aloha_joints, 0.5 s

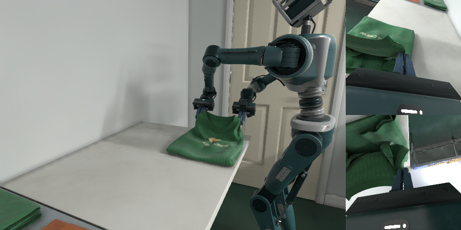R joints 56 6 -98 104 -125 31 -1, 224 230 916, -18 83 -53, -98 -21 0, 5. L joints 94 13 -135 82 -91 105 -12, 440 268 919, -18 84 -52, 98 21 0, 5. Torso joints 446. Base. Camera -183 1278 1226, 60 -76 -24, -79 -62 -1
[1.632, 0.221, -2.352, 1.424, -1.590, 1.832, -0.207, 0.04, 0.971, 0.097, -1.704, 1.821, -2.180, 0.539, -0.014, 0.04, 0.446, 0.000, 0.000, 0.000]

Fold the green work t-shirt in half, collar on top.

[1.499, 0.065, -2.388, 1.185, -1.598, 1.893, -0.251, 0.06, 0.964, 0.196, -1.811, 1.780, -2.047, 0.264, -0.210, 0.00, 0.446, 0.000, 0.000, 0.000]
